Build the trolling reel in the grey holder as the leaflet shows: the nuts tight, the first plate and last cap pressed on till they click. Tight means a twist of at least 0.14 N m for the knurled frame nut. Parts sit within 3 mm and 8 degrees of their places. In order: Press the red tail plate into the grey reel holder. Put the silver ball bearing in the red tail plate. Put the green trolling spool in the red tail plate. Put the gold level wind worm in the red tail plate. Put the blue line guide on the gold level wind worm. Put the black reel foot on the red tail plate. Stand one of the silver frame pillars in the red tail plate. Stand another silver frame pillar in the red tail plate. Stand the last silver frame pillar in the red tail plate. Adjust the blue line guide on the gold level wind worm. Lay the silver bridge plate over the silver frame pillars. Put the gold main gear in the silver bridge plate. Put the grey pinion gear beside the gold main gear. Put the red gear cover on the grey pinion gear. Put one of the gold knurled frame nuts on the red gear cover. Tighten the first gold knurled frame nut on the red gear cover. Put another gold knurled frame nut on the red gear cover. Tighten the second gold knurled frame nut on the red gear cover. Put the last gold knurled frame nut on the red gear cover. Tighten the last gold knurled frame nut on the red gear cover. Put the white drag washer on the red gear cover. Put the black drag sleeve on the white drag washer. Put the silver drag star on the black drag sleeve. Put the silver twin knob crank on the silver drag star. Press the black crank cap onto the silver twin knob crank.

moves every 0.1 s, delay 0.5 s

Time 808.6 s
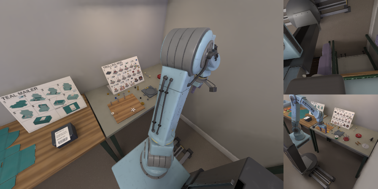C544 R581604360500600500580500560072e525522309

hold
B500497500
B500490500
B500479500
B500468500
B500459500
B500452499
B500445499
B500439499
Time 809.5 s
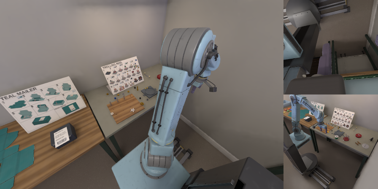C544 R582604360501600500580499560072e525522309

B501437500
B501436500
B500435500
B500437499
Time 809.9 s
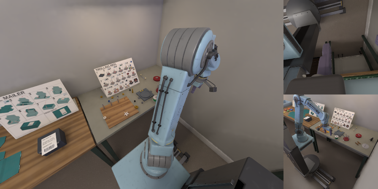C544 R582604360500600500580499560072e525522309

B500441499
B500446500
B500454500
B500461500
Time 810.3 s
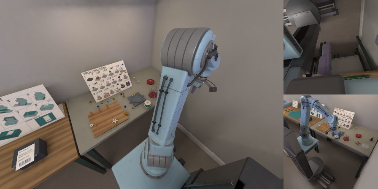C544 R581604360500600500580500560072e525522309

B501470499
B501480500
B500491500
hold
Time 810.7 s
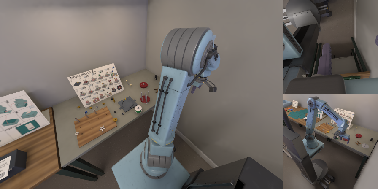C544 R581604359500600500580500560072e525522309

hold
hold
hold
hold
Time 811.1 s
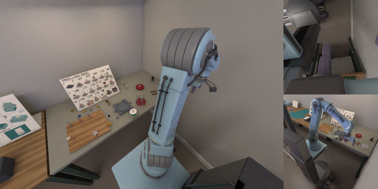C544 R581604360500600500580500560072e525522309

R490500506500502500500
R480500513500504500500
R467500520500506500500
R461500524500508500500
R456501527500509500500
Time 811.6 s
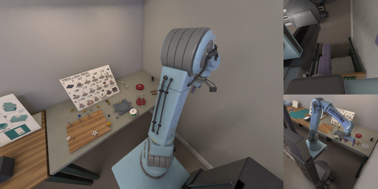C544 R581604360500600500580500560072e525522309

R455502527500510500460
R456503526500511500460
R455505526500512500460
R456507525500513500460
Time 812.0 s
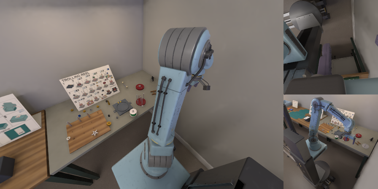C544 R571604366500600500584500555072e521522309

R455510524500513500464
R456512522500512500500
R456514521501513500500
R457517520501513500500
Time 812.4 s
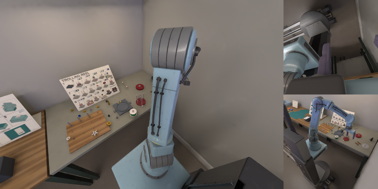C544 R552605378501600500591499541060e515523312

R457520519500513500500
R459523518500513501500
R461526517500513501500e473515520
R462530516500513500500
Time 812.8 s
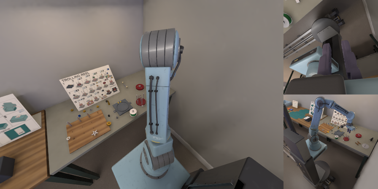C544 R533610388501600500597499523018e508525319

R464534515500512500500
R468538512500511500500
R474541511500510500500
R481541508501508500500
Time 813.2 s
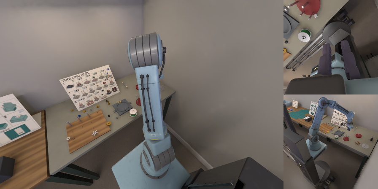C544 R515619397500600501600500503018e497531327

R488539505501507500500
R494529502500505500500
R497518501500503501500
R500509500
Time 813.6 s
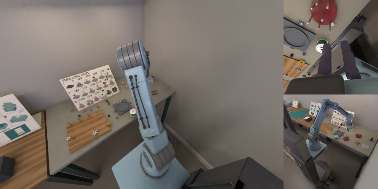C544 R500634403501600500599499486018e487540337

hold
hold
hold
hold
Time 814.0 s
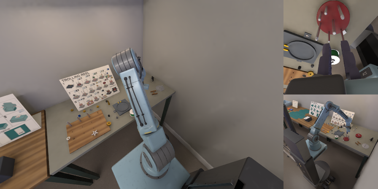C544 R496649405501600500597499477018e483547343

R502504499
R503509498
R502514498
R501519499
R500523500
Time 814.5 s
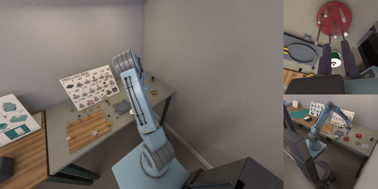C544 R496650405500600501597500476018e483547343

R500526501
R500528500
R500526500
R500521499
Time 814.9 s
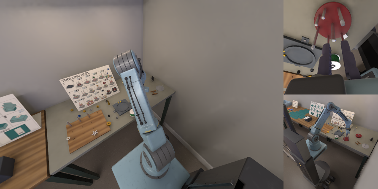C544 R497656404500600501597500476018e483549346

R501516500
R500510500
R500506500
R501503499
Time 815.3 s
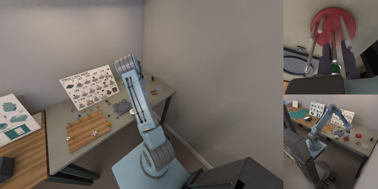C544 R496667404500600501597500476018e482555352

hold
R501500500
R501500500500500500483
hold
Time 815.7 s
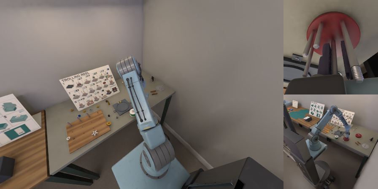C544 R497672404500600501597500476018e483558354

hold
hold
hold
hold
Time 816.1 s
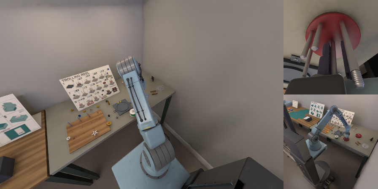C544 R497673404500600501597500476016e483558354

hold
hold
R500492500500501500500
R499484500500503500500
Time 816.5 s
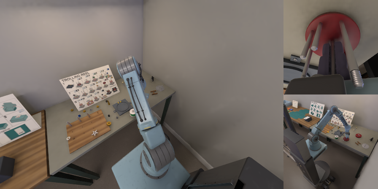C544 R497673404501600501597500476007e483558354

R495481499500510500500
R490483498500518500500
R487486496500525500500
R484489494500529500500e474501485
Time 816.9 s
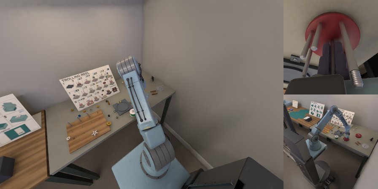C544 R497672404501600501597500475007e483558354

R483492494500530500500
R483494494500531500500
R485494495500531500500
R484495495500531500500
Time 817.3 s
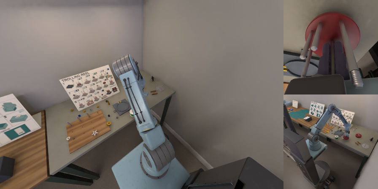C544 R494664403500600501588500452007e478555349

R484497495500531500500
R485498494500531500500
R485498494500531500500
R486498494500531500500
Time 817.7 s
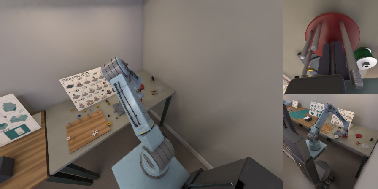C544 R486661401501600501557500418007e467556343

R486499495500531500500
R486499494500532500500
R486499494500531500500
R486499494500531500500
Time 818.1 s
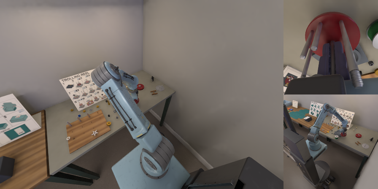C544 R480660398501600501514501401007e457559337

R486500494500531500500e478517487
R485501494500531500500e478518486
R484502493500531500500
R484502493500531500500
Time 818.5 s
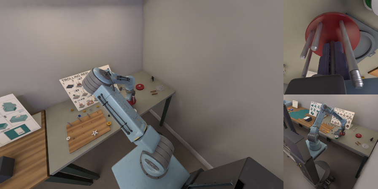C544 R473660396501600500466501406007e448564332

R483503492500530499500
R482505492500530499500
R483507493500527500500
R485508494501524500500
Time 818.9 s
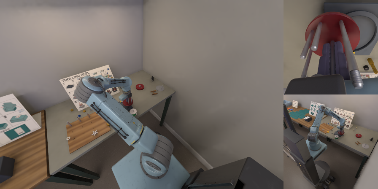C544 R467660393501600500427501431007e439571326

R490508495501518500500
R494507496500511500500
R499503499
R500501500500501500500
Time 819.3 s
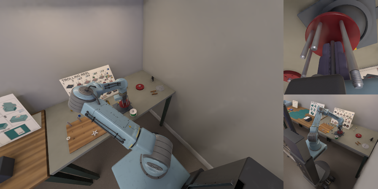C544 R459662390501600500405501469007e432579320

hold
hold
R499502501
R498505501501500501500
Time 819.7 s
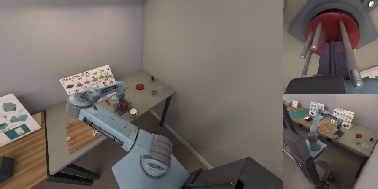C544 R456665389501600500401501487007e428584318

R499509501
R500509500
R500506500
R500503500
hold
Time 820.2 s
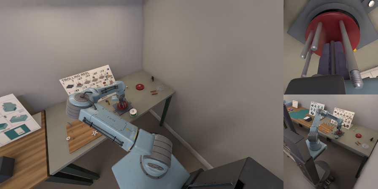C544 R456666389501600500401501487007e428585318

hold
R500504500
R500507500
R500510500
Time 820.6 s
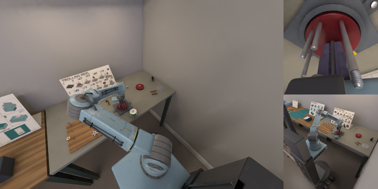C544 R456669389500600501401500487007e428587319

R500515500
R500519500
R500522500
R500523500
R500525500
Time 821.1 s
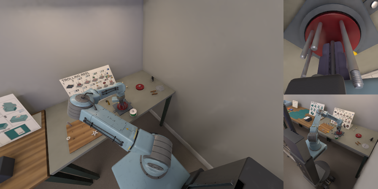C544 R456669389500600501401500487007e428587319

hold
hold
R500522500
R500518500
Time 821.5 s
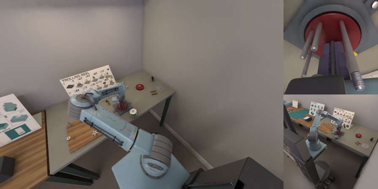C544 R455670390500600501401500487007e427587320

R500512500
R500506500
R500503500
R500500500
R500498500
R500497500
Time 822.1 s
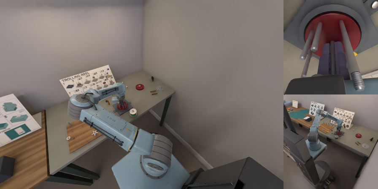C544 R455669390500600501401500487007e428587319

hold
hold
R500498500
R500500500499500499510
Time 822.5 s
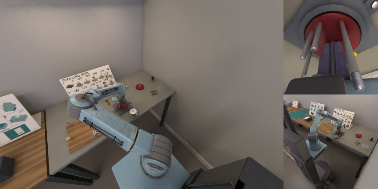C544 R456669389500600501401500487007e428586318

R500500500499500499507
hold
hold
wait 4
R500500500500500500500
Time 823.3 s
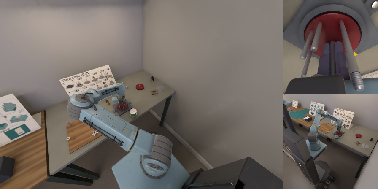C544 R456669389500600501401500487007e428587318

hold
R501497500
R501487500
R501476500
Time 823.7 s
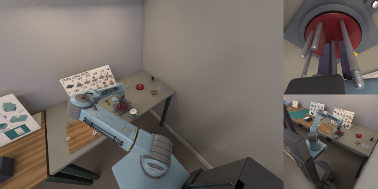C544 R456669389501600501401501487014e428587319

R500467499e505481492
R500463500
R498463500500498500500
R494466500499495500500
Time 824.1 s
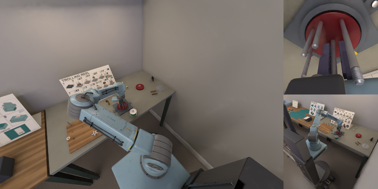C544 R456667389501600501401501487014e428585318

R482473498499489499500
R469480498498483499500
R460488497498479499500
R458494498498476499517
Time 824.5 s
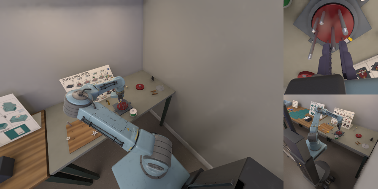C544 R456652389500600501401500486014e431575315

R457499497497474499500
R458502497497474499500
R459504497498473499500
R460505497498473499500
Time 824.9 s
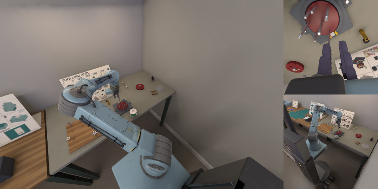C544 R444642388502600499407501464014e433569311

R460507497498472498500
R460510497499472498500
R461512497499473498500
R462514497499473498500
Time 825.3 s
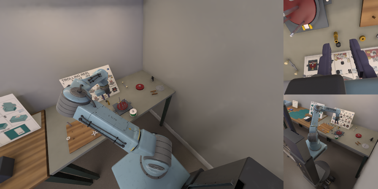C544 R426642387505600496428501430031e433570311

R463516497499473498500
R463520496500473497500
R465524497500474497500
R467527497500475498500
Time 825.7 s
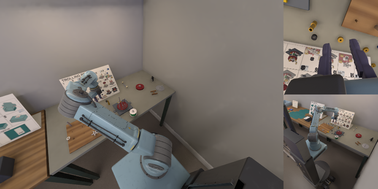C544 R408646386510599497463501407031e430576314

R473531497500478499500
R480533497500481499500
R488527499501487499500
R494519500501492499500
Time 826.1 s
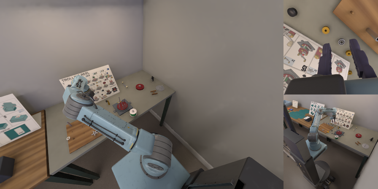C544 R392655385515599501503501400031e427586317

R498509500500496500500
hold
R501500500
hold
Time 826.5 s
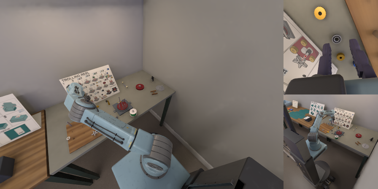C544 R383668384516598506530501405031e425598320

hold
R499503500
R499507500
R499511500
